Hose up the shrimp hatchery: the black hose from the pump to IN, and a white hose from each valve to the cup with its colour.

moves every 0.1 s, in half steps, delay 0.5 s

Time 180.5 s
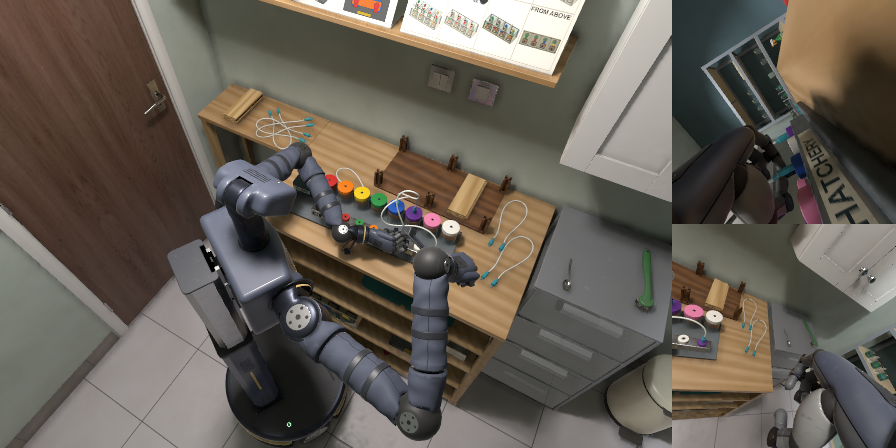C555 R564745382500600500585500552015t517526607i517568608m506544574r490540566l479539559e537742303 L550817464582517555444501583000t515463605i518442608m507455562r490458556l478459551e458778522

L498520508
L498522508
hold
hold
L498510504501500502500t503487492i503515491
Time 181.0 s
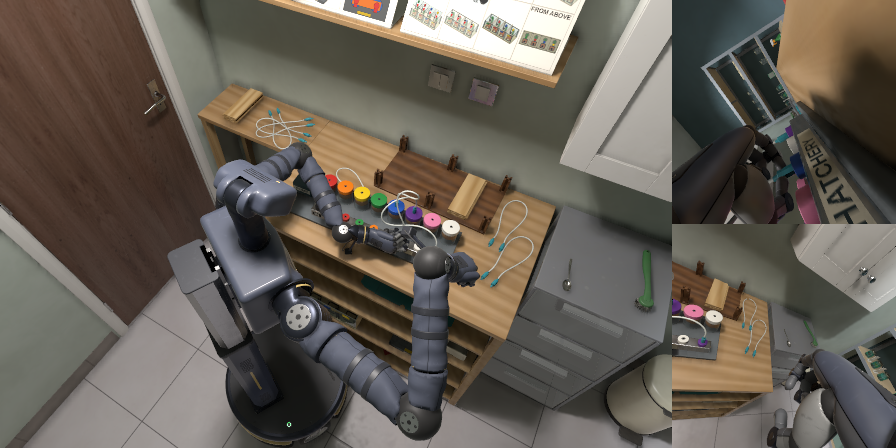C555 R564745382500600500585500552015t517526607i517568608m506544574r490540566l479539559e537742303 L550817464582516555444501583000t515463605i518442608m507455562r490458556l478459551e458779522

L498502501500500500500t501500500i500501500
L500500500t500501500i500499500
L497500499t500502500i500497500e503496501
L482496495t500504500i500497500e499494503
L465490488t500508501i499493499m500501503r500501502l500501501e492496506
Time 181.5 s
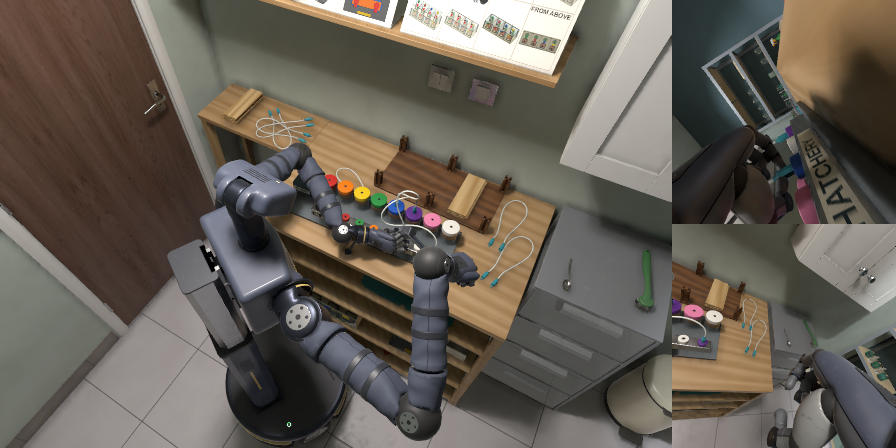C555 R564745382500600500585500552015t517526607i517568608m506544574r490540566l479539559e537742303 L550817464582516555444501583000t515463605i518442609m507455562r490458556l478459551e458779522

L448478478498498501500t501508501i499492499m500501506r501503503l501503503e490498507
L434468468498496504500t502505500i499495499m500500507r500501506l501502505e495500503
L427450458497492507500t502502500m500500506r500500504e511498495
L433430452492486510500m499501505r500500503l500500502e533496482
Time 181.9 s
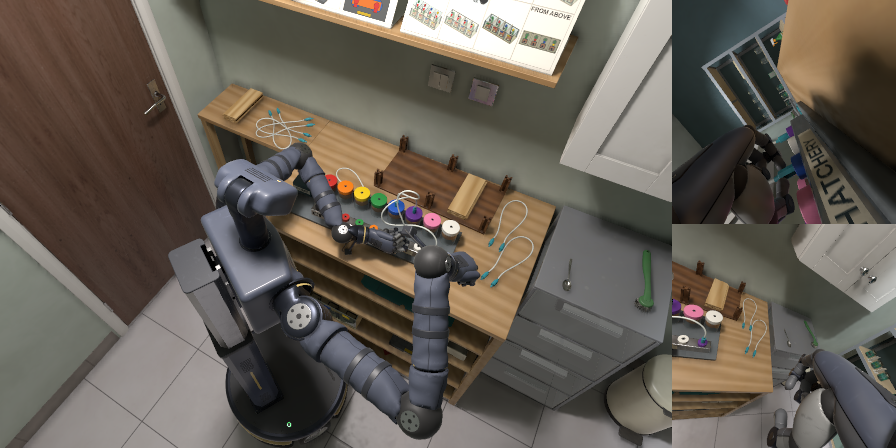C555 R564745382500600500585500552015t517526607i517568608m506544574r490540566l479539559e537742304 L549817464582516555444501583004t515466606i518439609m507455562r490458556l478459551e458778522

L455408449489478515500m499501504r500500502l500500502e565492460
L475394454485472520500r500500502e587480442
L492396474476464524500r500500502e584472439
L497406499471458528500r500500502l501500502
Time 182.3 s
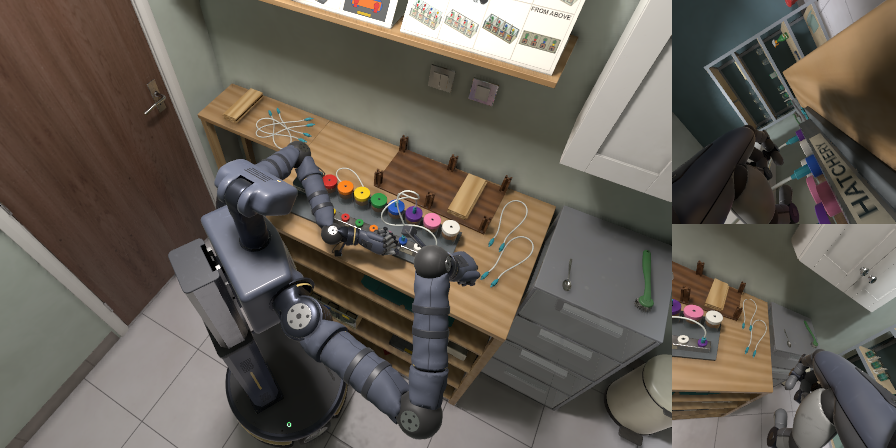C555 R564745382500600500585500552015t517526607i517568608m506544574r490540566l479539559e537742303 L537811458581519556443501582015t516474606i517432608m507456569r490460561l479461555e457778522

L495428528466456528500r500500502
L492450552464454525500m500500501
L489472571460454520500l500500501e486478522
L487482582458454517500e464454550
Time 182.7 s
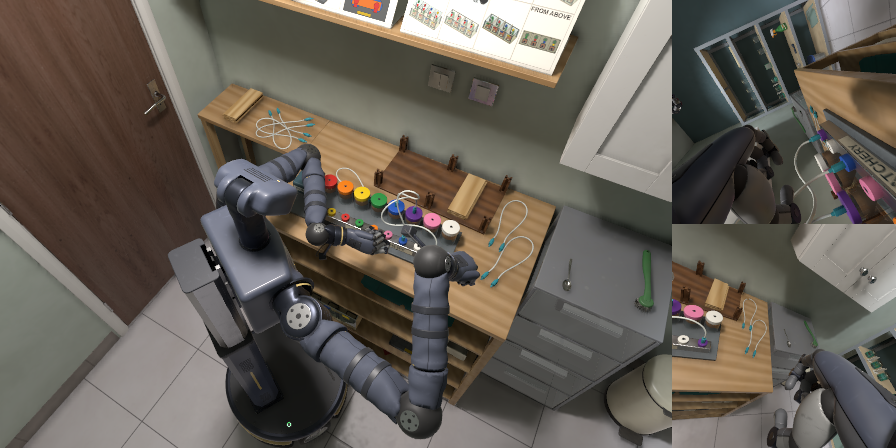C555 R564745382500600500585500552015t517526607i517568608m506544574r490540566l479539559e537742303 L528792449568534565430501572015t517474606i517432608m506457573r490460564l478461557e472774513

L485490594459454514500e441448565
L482500600459454511500e423456568
L480510609457454508500e401464571
L481518613456456504500e388492566
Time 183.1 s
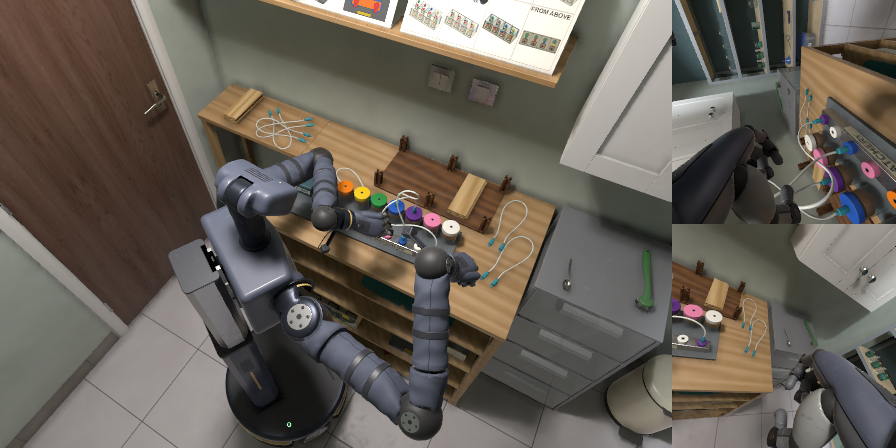C555 R564745382500600500585500552015t517526607i517568608m506544574r490540566l479539559e537742303 L526780456536562570411500545015t517474606i517431608m506457574r490460566l479461559e475771511

L482530617460460499500e383518552
Re497494499 L483542616464464498500
L484548613471468496500
L486554610475472495500e401534515
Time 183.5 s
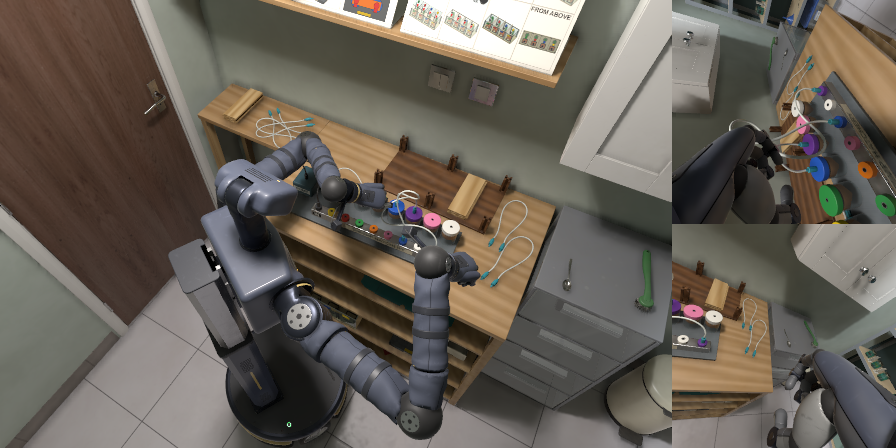C555 R564745382500600500585500552015t517526607i517568608m506544574r490540566l479539559e537742303 L521780479504586551400500508015t517474606i517431608m506457574r490460566l479461560e459761525

L488560606479476495500e408536508
L490566604484480494500e419524503
L490570602485484493500
L491572599487486495500
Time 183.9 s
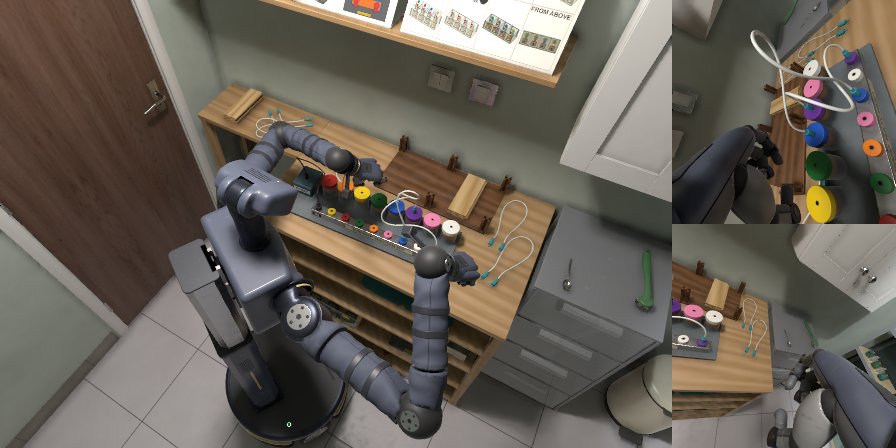C555 R564745382500600500585500552015t517526607i517568608m506544574r490540566l479539559e537742303 L517789503495597526402500481015t517474606i517431608m506457574r490460566l479461560e435766534

L490574595488486494500
L492574586489486495500
L494570572492488496500
L496564557494492495500
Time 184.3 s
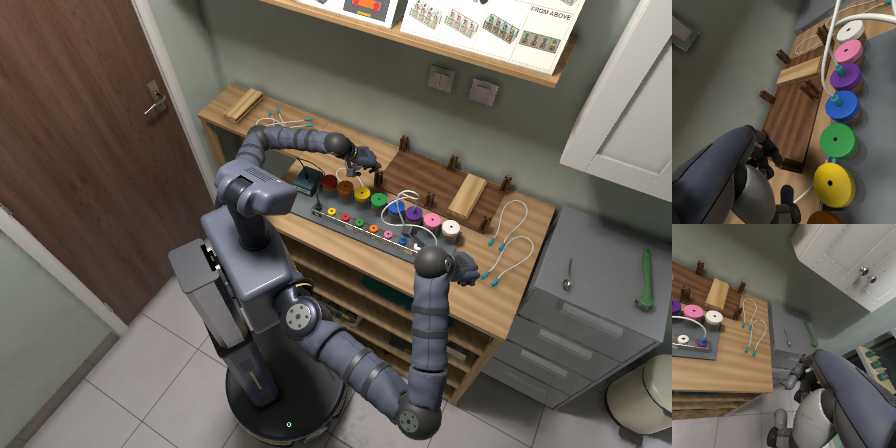C555 R564745382500600500585500552015t517526607i517568608m506544574r490540566l479539559e537742303 L515801522495599512405500467015t517474606i517431608m506457574r490460566l479461560e418771535

L496554537495494496500
L496540519
L500522507
hold
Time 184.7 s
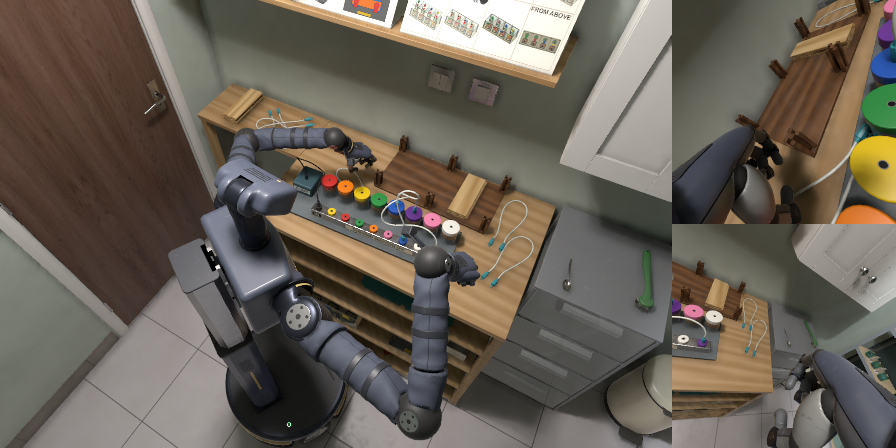C555 R564745382500600500585500552015t517526607i517568608m506544574r490540566l479539559e537742303 L513816541498600503409499458015t517474606i517431608m506457574r490460566l479461560e411774534

hold
L499500498
L499502498
L499516498t500497499i500503499m500500499r500500499l500500499
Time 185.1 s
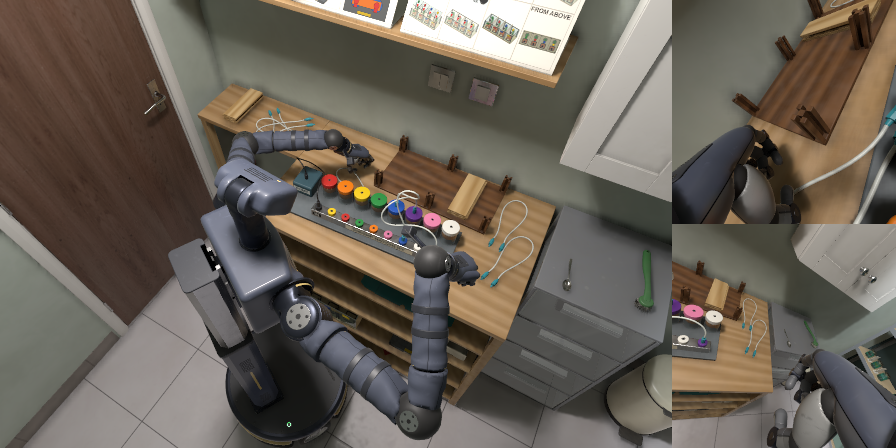C555 R564745382500600500585500552015t517526607i517568608m506544574r490540566l479539559e537742303 L512827548499600499411499455015t517474606i517431608m506457574r490460566l479461560e410777533

L499532498t501500500i500501500m501500500r500499500l500499500
L499542498t500497499i500503499m500500499l500500499
L499542498t500500501i500500501m500500501r500500501l500500501
L499534498502498499500
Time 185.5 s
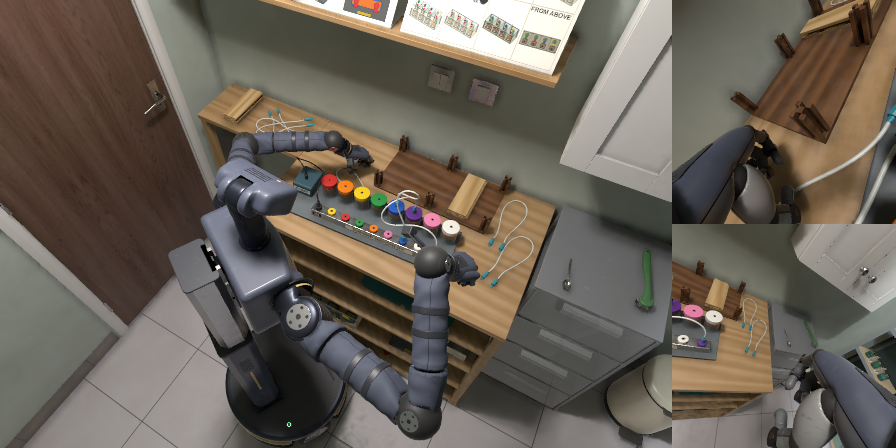C555 R564745382500600500585500552015t517526607i517568608m506544574r490540566l479539559e537742303 L512827548500600500411500455015t517474606i517431608m506457574r490460566l479461560e410777533

L499524498i500499500
L499512498t500501500
hold
L500502500
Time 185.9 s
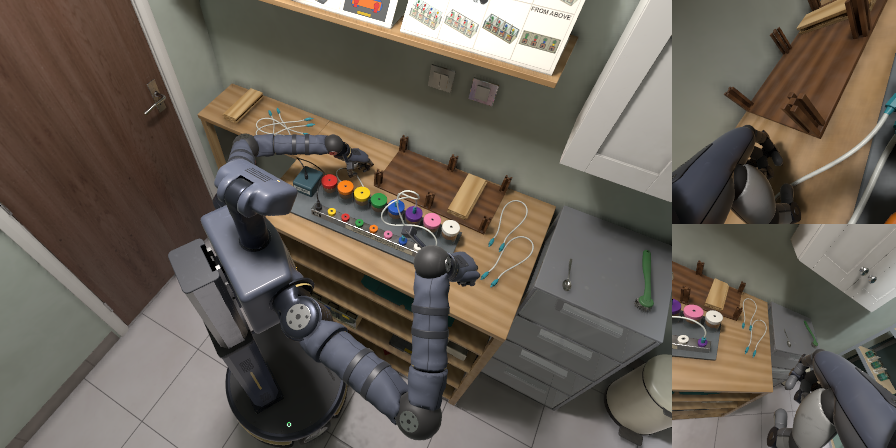C555 R564745382500600500585500552015t517526607i517568608m506544574r490540566l479539559e537742303 L512835548500600500411500455012t517472606i517434607m506457574r490459566l479461559e410780532

hold
Lt500496500i500504501
L500500500
Lt500496500i500505500
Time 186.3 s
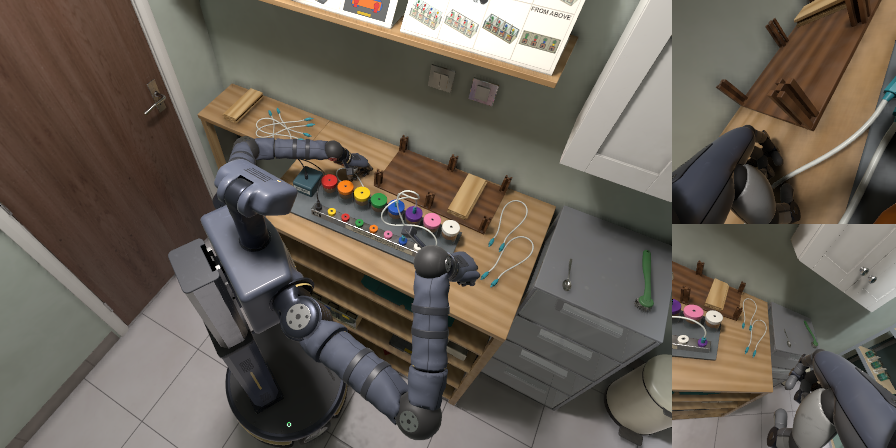C555 R564745382500600500585500552015t517526607i517568608m506544574r490540566l479539559e537742303 L512838548500600501411500454013t517473606i517433607m506457575r490460566l478461560e410781532

L499500498i501505500
Lt501498500i501505500
Li501505500
Lt500497500i500505500
Lt500497500i500505500
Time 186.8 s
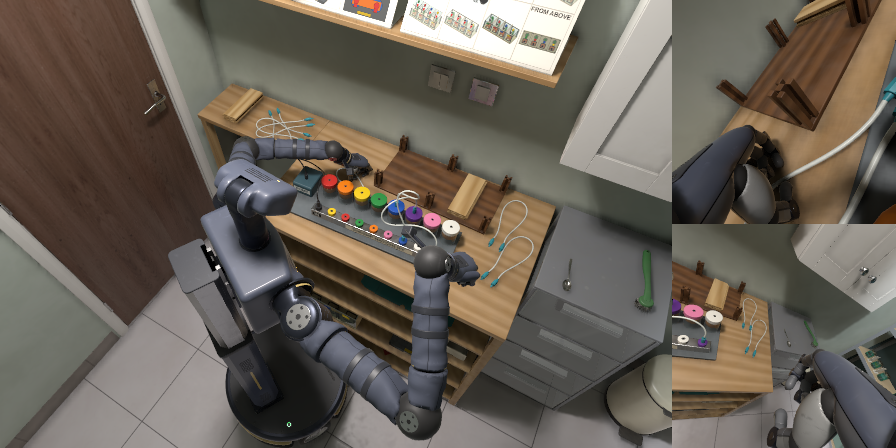C555 R564745382500600500585500552015t517526607i517568608m506544574r490540566l479539559e537742303 L512838548500600501411500454008t517469606i518436608m506457575r490460566l478461560e410781532

Lt500497500i500505500
Lt500497500i501505500
Lt500497500i501505500
Lt500496500i501505499
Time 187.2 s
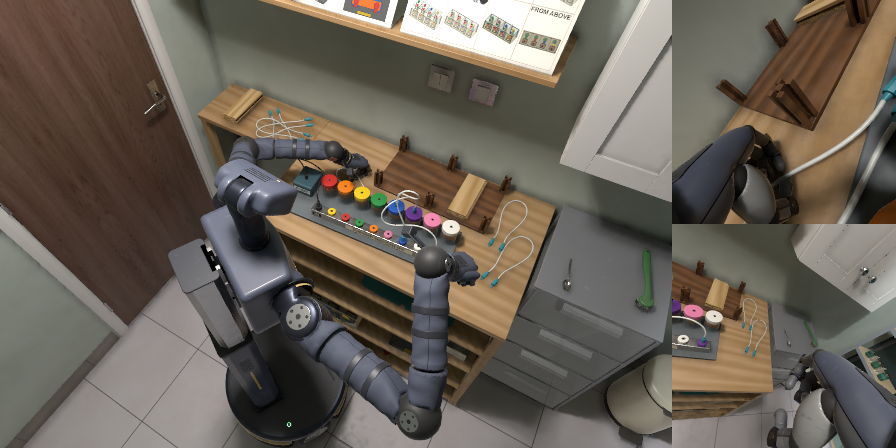C555 R564745382500600500585500552015t517526607i517568608m506544574r490540566l479539559e537742303 L512838547500600500411500454001t518466607i519443608m506457575r490460566l478461560e410781532

Lt500496499i501505498
Lt500498498i500503498l500500499
Lt500494496i500506496m500500498r500500498l501500498
Lt501490494i502509494m500500497r500500497l501500497
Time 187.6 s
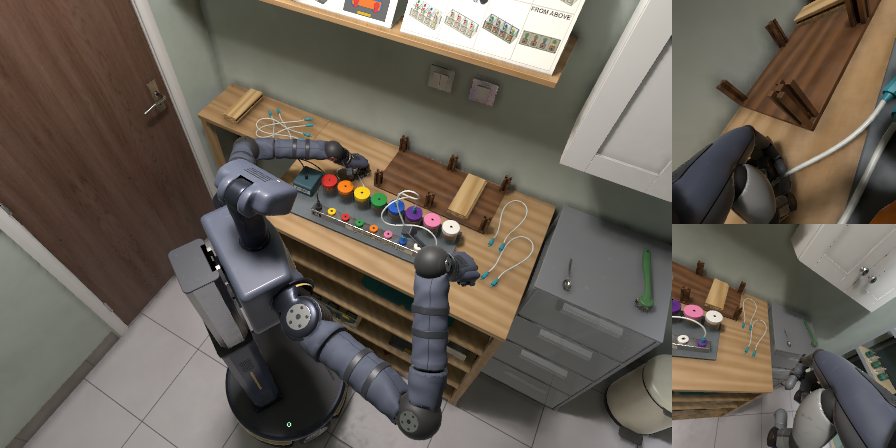C555 R564745382500600500585500552015t517526607i517568608m506544574r490540566l479539559e537742303 L512838547500600501411501454000t518464607i519447609m506457575r490460566l478461560e410781532

Lt501489494i502510494m500500497r500500497
Lm500500497r500500497l501500497
Lm500500497r500500497
L498486501m500500497r500500497l501500498
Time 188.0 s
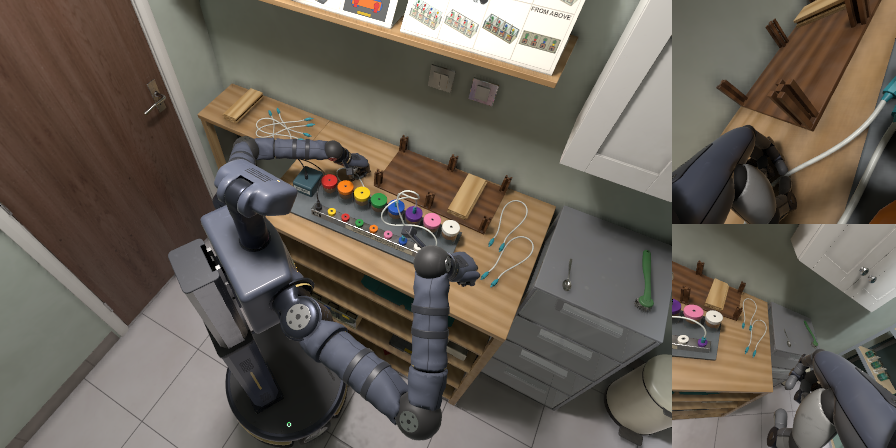C555 R564745382500600500585500552015t517526607i517568608m506544574r490540566l479539559e537742303 L512838547500600500411500454000t518464607i519448608m506457573r490460565l479461559e410781532

L498466504m500500497r500500497l500500498
L496446512m500500497l500500498e494472509
L491434518m500500497r500499497l500499498
L488428528m500500497
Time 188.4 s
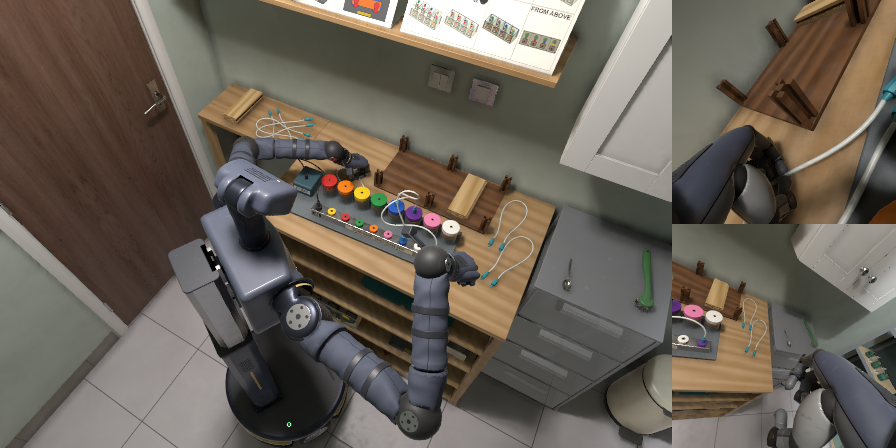C555 R564745382500600500585500552015t517526607i517568608m506544574r490540566l479539559e537742303 L512838547500600500411500454000t518463606i520449608m506457570r490460562l479461556e410781532

L484428533l500499499
L482430537m500499498r499499499l500499499
L481432540
L481434543m500499499l500499499
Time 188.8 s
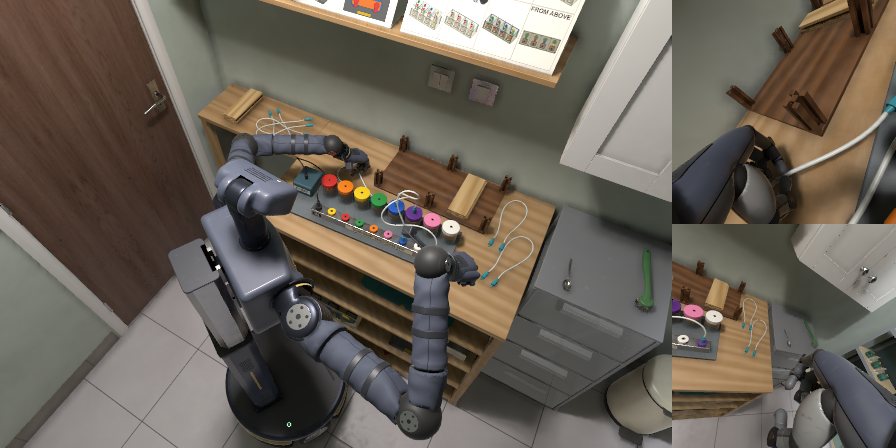C555 R564745382500600500585500552015t517526607i517568608m506544574r490540566l479539559e537742303 L511828550500600501411501454000t518463606i520449608m506457566r491460559l479461553e408776533

L479434544r500499499
L481444543498494501500
L485456542498486501500r500499499
L491474540500478500500r500499499
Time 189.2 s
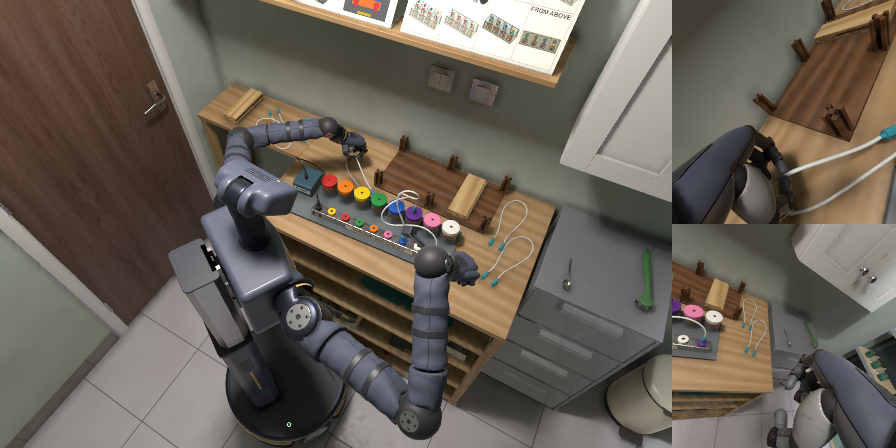C555 R564745382500600500585500552015t517526607i517568608m506544574r490540566l479539559e537742303 L507811558500600501411501454000t518463606i520449608m506456563r490459557l479459552e406770534

L494488541502468499500
L496496539500464500500
L495498542501462502500
L497498541501462502500
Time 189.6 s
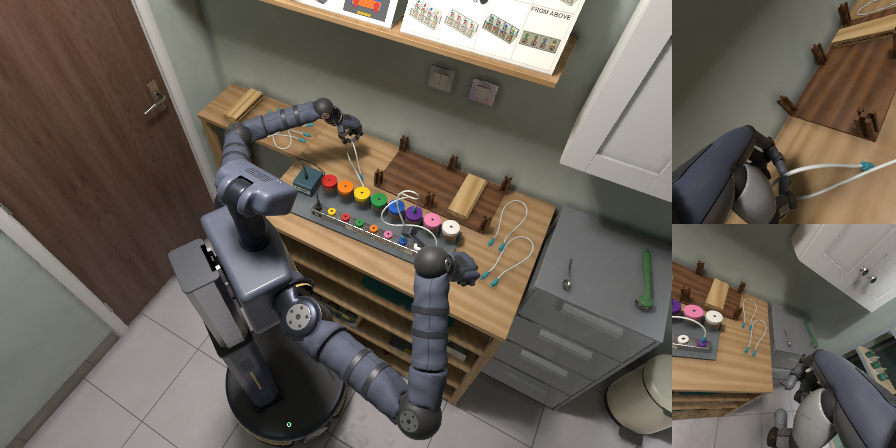C555 R564745382500600500585500552015t517526607i517568608m506544574r490540566l479539559e537742303 L503801566500600500413500450000t518463606i520449608m506455563r490458556l478459551e406767535

L496498539500462500500
L496498539500462500500
L496496537502464499500
L497498531503470501500e524492503
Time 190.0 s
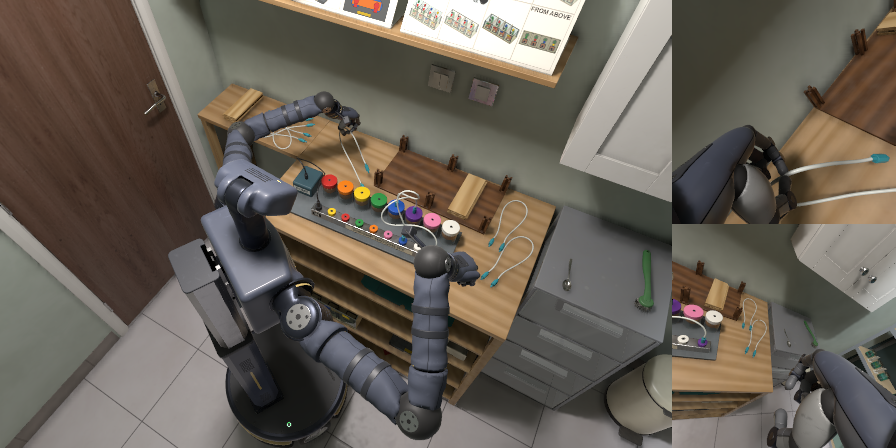C555 R564745382500600500585500552015t517526607i517568608m506544574r490540566l479539559e537742303 L502800576500600500431500428000t518463606i520449608m506455563r490457556l478459551e409767535

L498498526501476502500e520494501
L499498516500484500500
hold
L498500501
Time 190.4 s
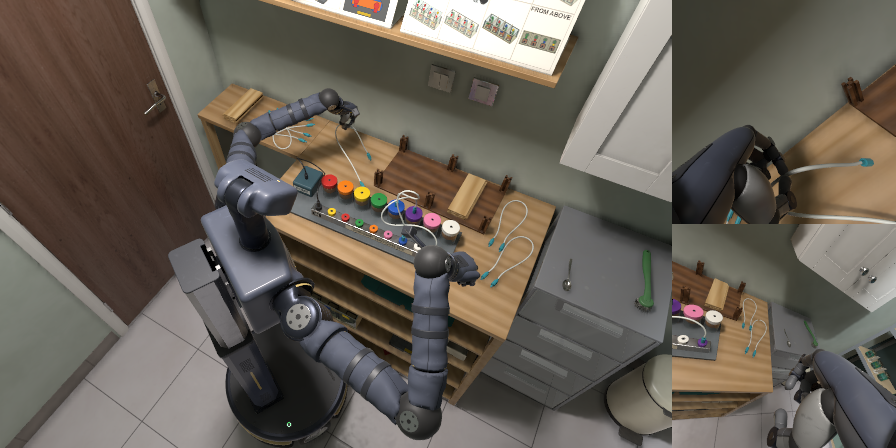C555 R564745382500600500585500552015t517526607i517568608m506544574r490540566l479539559e537742303 L501799584500600500450500413000t518463606i520449608m506455563r490457556l478459551e414767535

hold
hold
hold
hold
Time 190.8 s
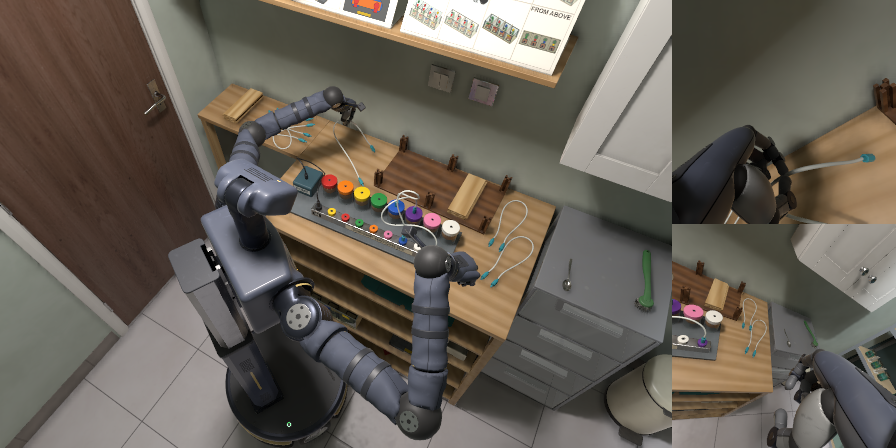C555 R564745382500600500585500552015t517526607i517568608m506544574r490540566l479539559e537742303 L501799587500600500461500408000t518463606i520449608m506455563r490457556l478459551e417767536

hold
hold
hold
hold
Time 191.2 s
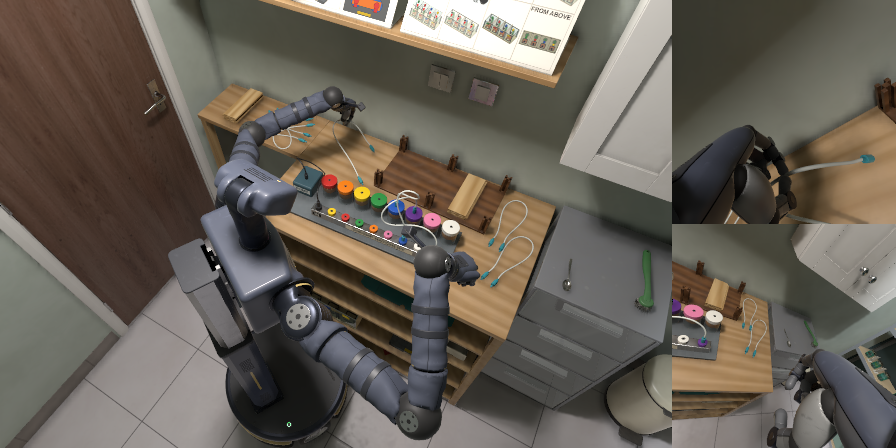C555 R564745382500600500585500552015t517526607i517568608m506544574r490540566l479539559e537742303 L501799587500600500461500408000t518463606i520449608m506455563r490457556l478459551e417767536

hold
hold
hold
L494518502
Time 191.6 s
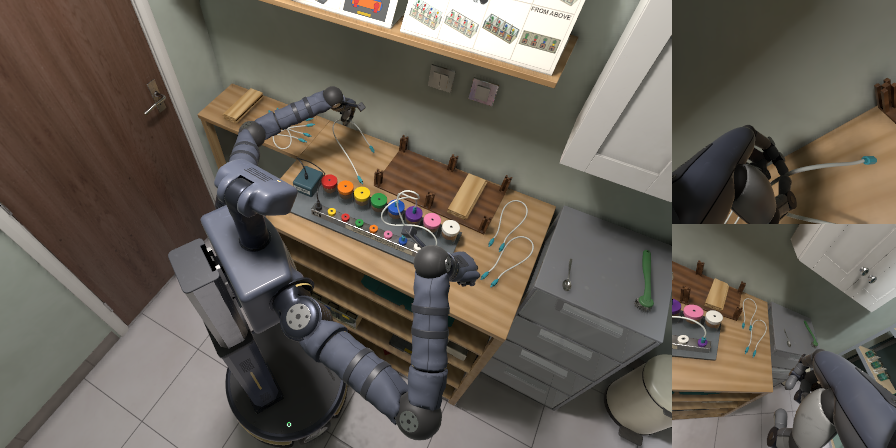C555 R564745382500600500585500552015t517526607i517568608m506544574r490540566l479539559e537742303 L501799587500600500461500408000t518463606i520449608m506455563r490457556l478459551e417767536

L487538506
L481556511
L478562513
L475564513
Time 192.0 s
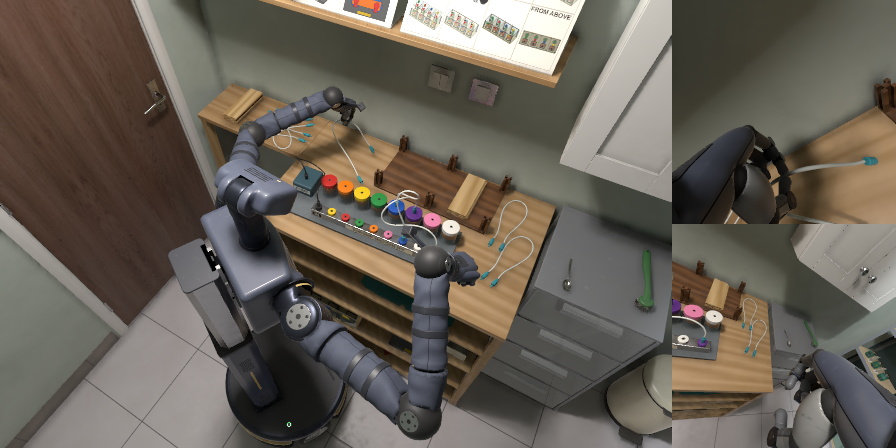C555 R564745382500600500585500552015t517526607i517568608m506544574r490540566l479539559e537742303 L501799587500600500461500408000t518463606i520449608m506455563r490457556l478459551e417767536

L475564513
L476564512
L478564510
L478564510
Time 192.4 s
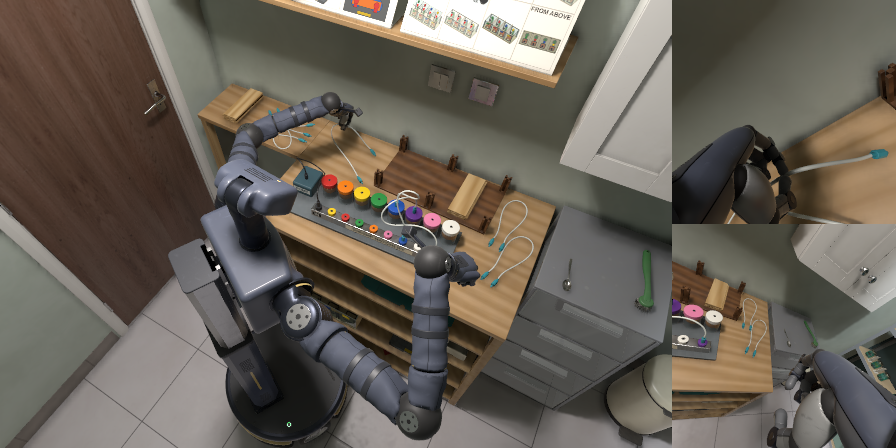C555 R564745382500600500585500552015t517526607i517568608m506544574r490540566l479539559e537742303 L497809589500600500461500408000t518463606i520449608m506455563r490457556l478459551e413770535

L480564509
L485558506
L491546504
L497526502e500500500
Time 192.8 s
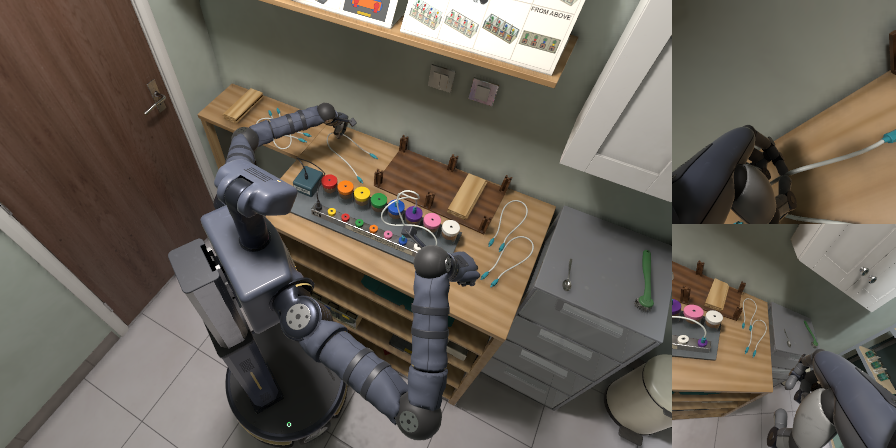C555 R564745382500600500585500552015t517526607i517568608m506544574r490540566l479539559e537742303 L492825592500600500461500408000t518463606i520449608m506455563r490457556l478459551e410773534

hold
hold
hold
hold
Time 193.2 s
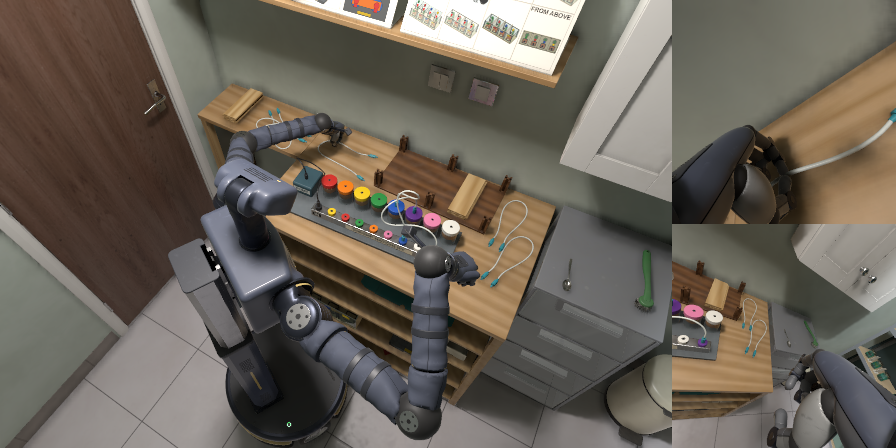C555 R564745382500600500585500552015t517526607i517568608m506544574r490540566l479539559e537742303 L489836593500600500461500408000t518463606i520449608m506455563r490457556l478459551e408776533

hold
Lt500495497i500503497m500500502r500501502l500501501
Lt500504499i499492499m500501507r500502507l501502506
Lt499510501i498484500m500501507r500502506l501502505
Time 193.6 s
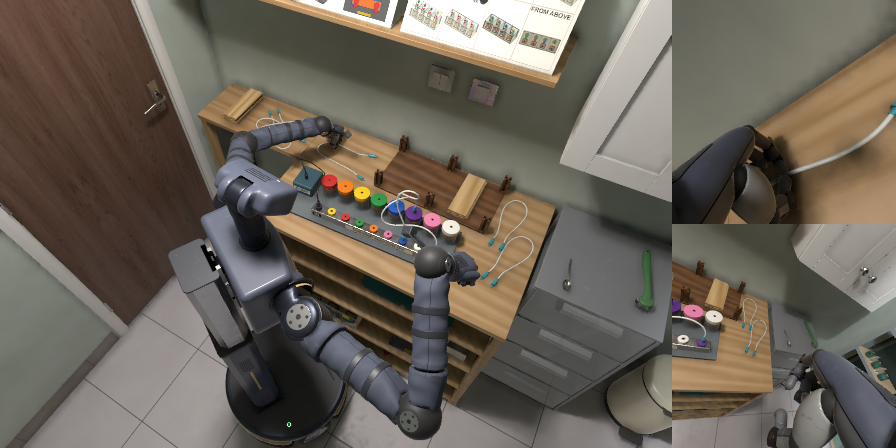C555 R564745382500600500585500552015t517526607i517568608m506544574r490540566l479539559e537742303 L489836593500600500461500408000t518463606i520449608m506455563r490457556l478459551e409776533

Lt499512502i498484501l500501503
Lm500500502r500500502l500500502
Lt500502499i499497500m500500504r500500502l500500502
Lr500500502
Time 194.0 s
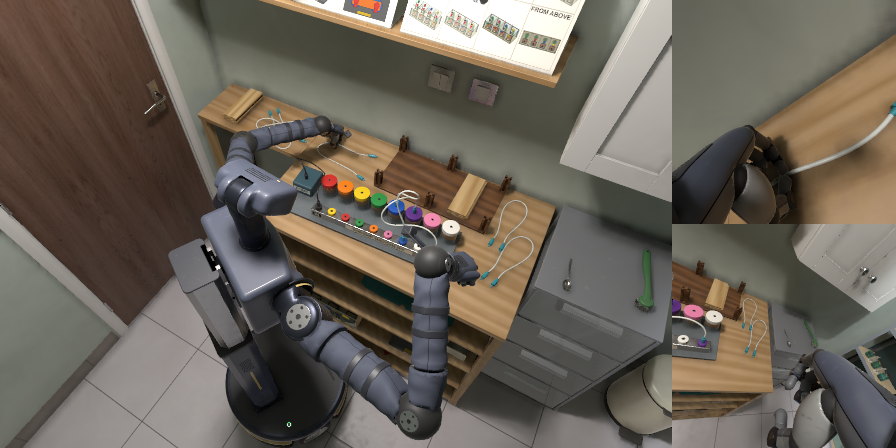C555 R564745382500600500585500552015t517526607i517568608m506544574r490540566l479539559e537742303 L489836593500600500461500408000t518465606i519444607m506456568r490459560l479460555e408776533

Li500501500r500500502l500500502
Lr500500502
hold
L500494500
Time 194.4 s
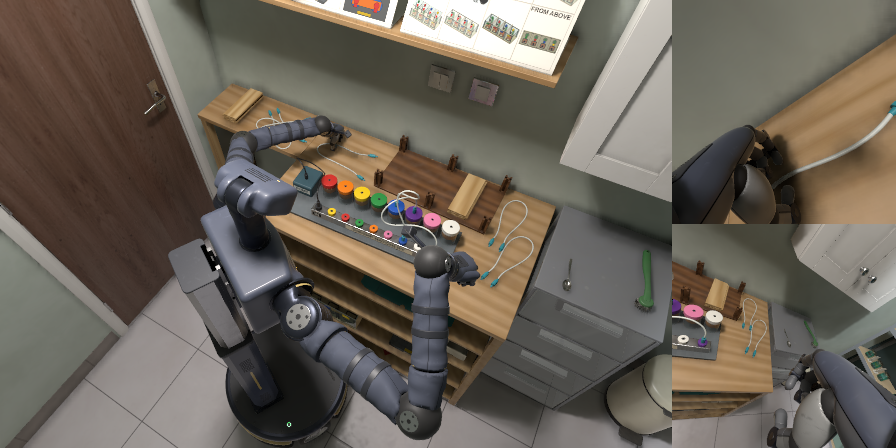C555 R564745382500600500585500552015t517526607i517568608m506544574r490540566l479539559e537742303 L489836593500600500461500408016t517475607i517431608m506457573r490459564l479461558e408776533

L500488500
L500478500
L499468498
L500460500
L499458498
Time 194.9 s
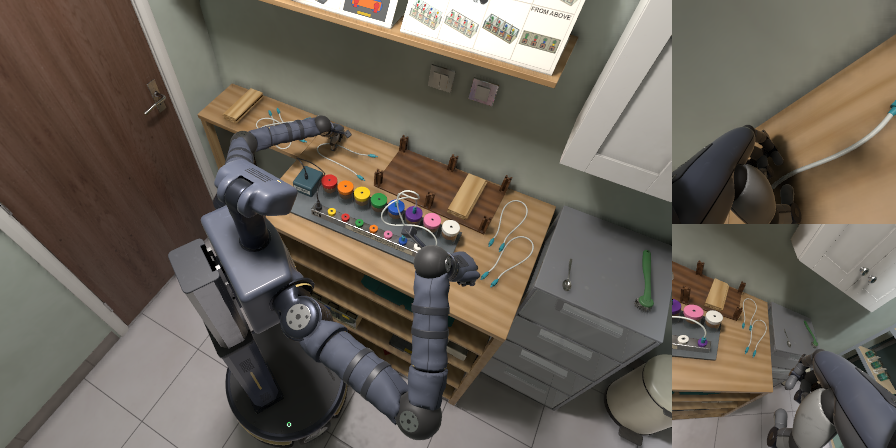C555 R564745382500600500585500552015t517526607i517568608m506544574r490540566l479539559e537742303 L489836593500600500461500408015t517474606i517432608m506457574r490460566l478461559e408776533

L494468487
L490480475
L492492481
L497498492
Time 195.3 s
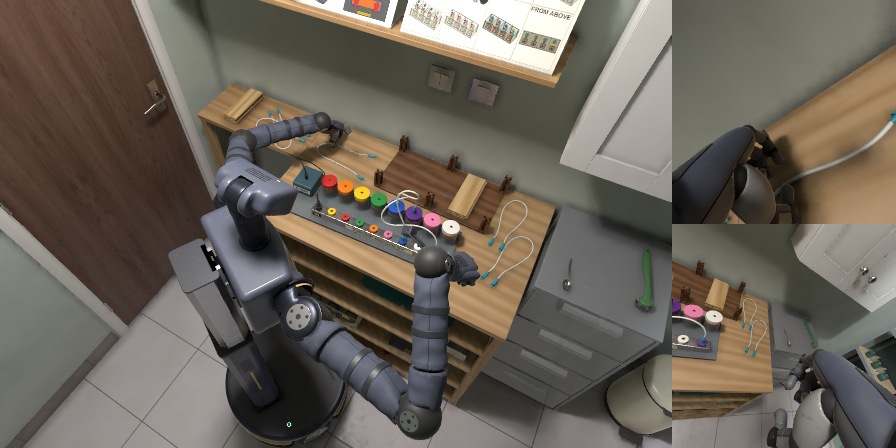C555 R564745382500600500585500552015t517526607i517568608m506544574r490540566l479539559e537742303 L489829593500600500461500408015t517474606i517432608m506457574r490460566l478461559e408774534

hold
hold
L507492485499504498500t500497501i500503500
L516482470497508495500t500498500i500503499
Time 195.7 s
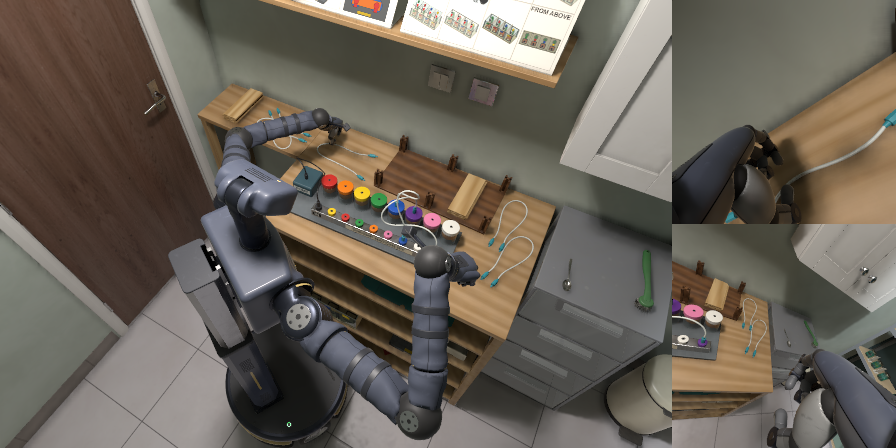C555 R564745382500600500585500552015t517526607i517568608m506544574r490540566l479539559e537742303 L487825590500600500461500408015t517474606i517432608m506457574r490460566l478461559e404771534

L525478451495514493500t500498500i500502500
L535480434496516491500t500498499i500503499
L542486417494520487500t500499500i500501500
L549492405491522487500t500498499i500503499
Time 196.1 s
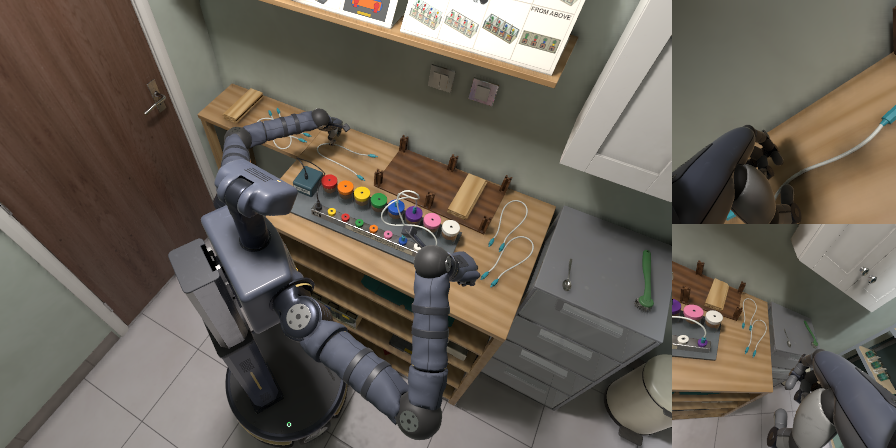C555 R564745382500600500585500552015t517526607i517568608m506544574r490540566l479539559e537742303 L488825589500600500460500408014t517473606i517433608m506457574r490460566l478461559e404771534

L551496401489524488500t500501500i500499500
L552500403489524488500
L543510419490520490500e510506500
L533520438494516492500
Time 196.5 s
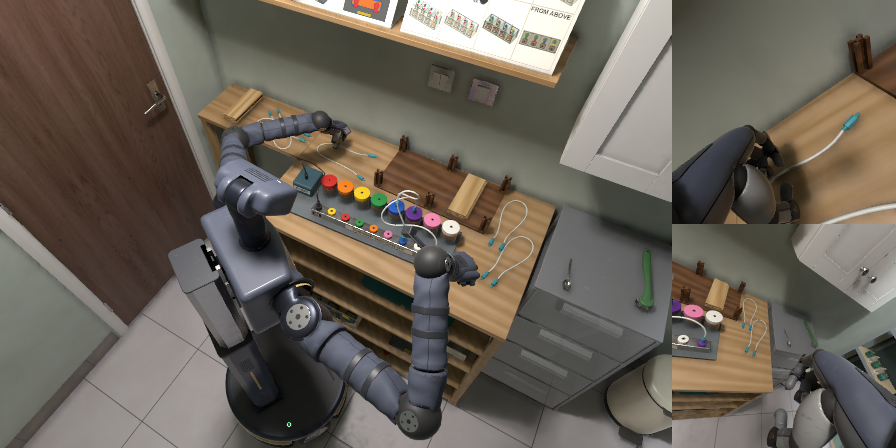C555 R564745382500600500585500552015t517526607i517568608m506544574r490540566l479539559e537742303 L495821575507600496450500413009t517471606i518436607m506457574r490460566l478461559e401771533

L519528465497510495500
L506536484
L501524497
hold
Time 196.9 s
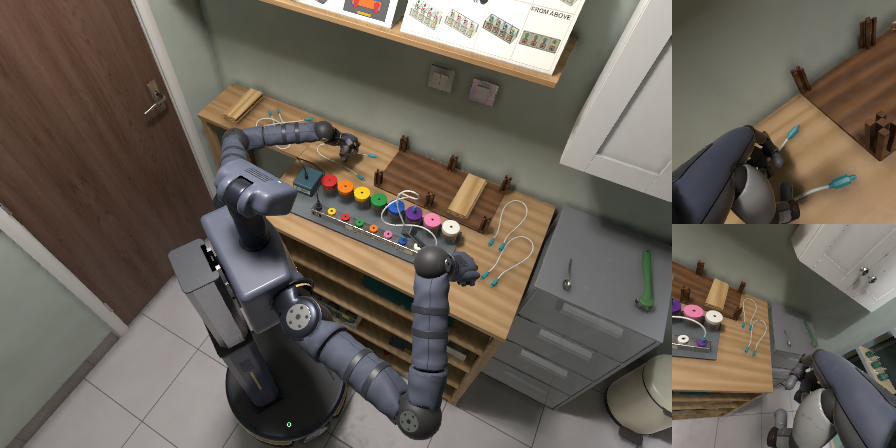C555 R564745382500600500585500552015t517526607i517568608m506544574r490540566l479539559e537742303 L507821554515598487435500424011t517471606i518435607m506456574r490460566l478461559e403772533

hold
hold
hold
L505516497499502498500
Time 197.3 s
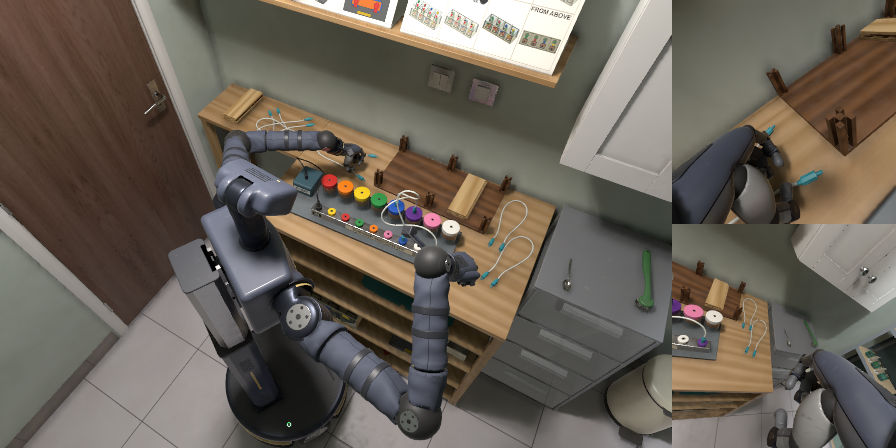C555 R564745382500600500585500552015t517526607i517568608m506544574r490540566l479539559e537742303 L509827550515598485433500426011t517471606i518435607m506456574r490460566l478461559e404775533

L510532493498504497500
L513542491498504497500
L510542490498504497500
L507536493
L505524494
L503512498
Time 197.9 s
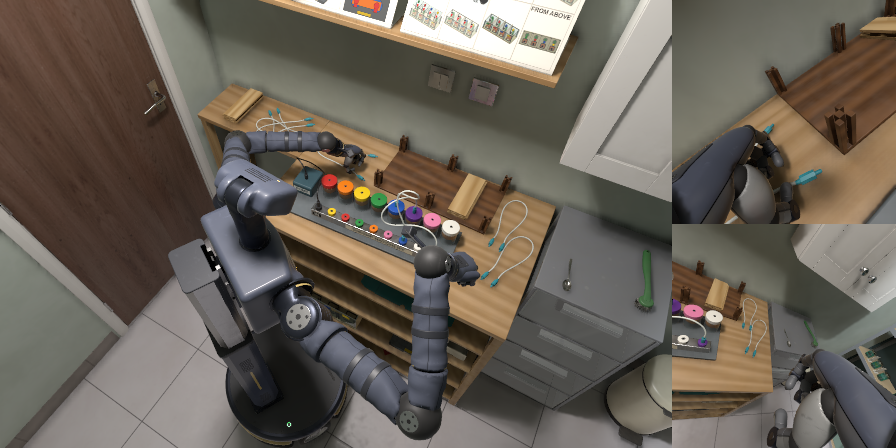C555 R564745382500600500585500552015t517526607i517568608m506544574r490540566l479539559e537742303 L509829550516598485432500426011t517471606i518435607m506456574r490460566l478461559e404776532

L500504500
hold
hold
Lt500496500i500504500
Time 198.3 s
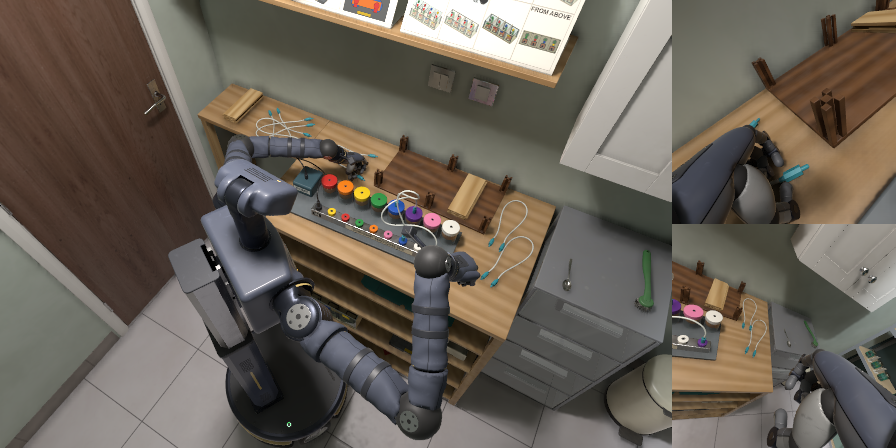C555 R564745382500600500585500552015t517526607i517568608m506544574r490540566l479539559e537742303 L511837548517597483431500428011t517471606i518435607m506456574r490460566l478461559e406780532

Li500505500
Lt500496500
Li500505500
Lt500498500i500505500
Lt500499500i500501500
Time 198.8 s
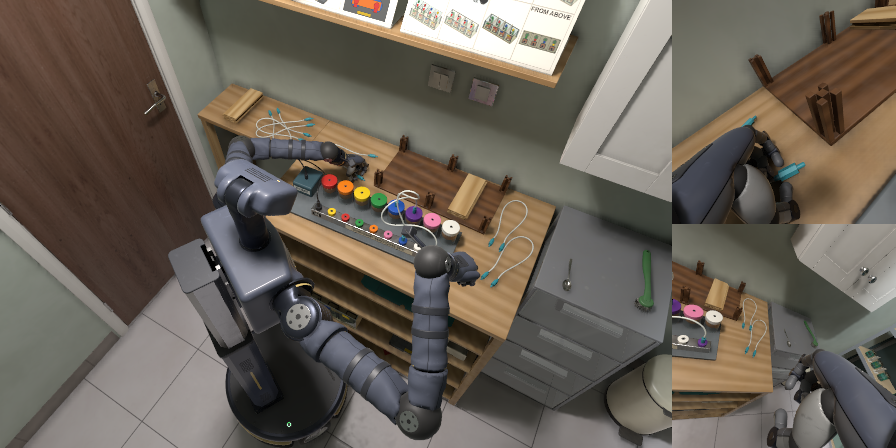C555 R564745382500600500585500552015t517526607i517568608m506544574r490540566l479539559e537742303 L512838548517597483431500428010t517471606i518435608m506456574r490460566l478461559e406780531

L500496500t501496498i501505497m500500499r500500499l501500499
L500480500499500498500t502489494i503511493m500500497r500500497l501500497
L500460500t502484490i503516489
L498440497497500495500t502485491i502515490m500500497r500500497l501500497
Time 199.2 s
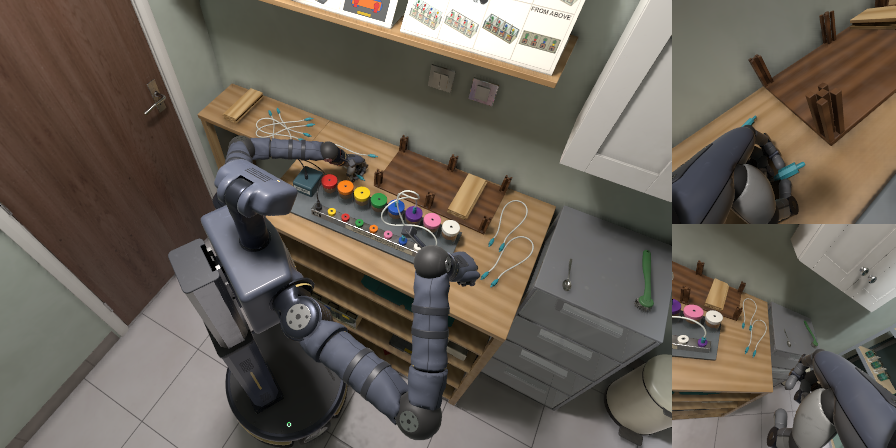C555 R564745382500600500585500552015t517526607i517568608m506544574r490540566l479539559e537742303 L512838548517597483431500428003t517467606i518441608m506456574r490460566l478461559e406780531

L495426493494500495500t502484491i501516491m500500497r500500497
L494416492492498491500m500500497l500500498
L494412492490498490500m500500497r500500497l500500498
L493412490488500489500t503484491m500500497l500500498
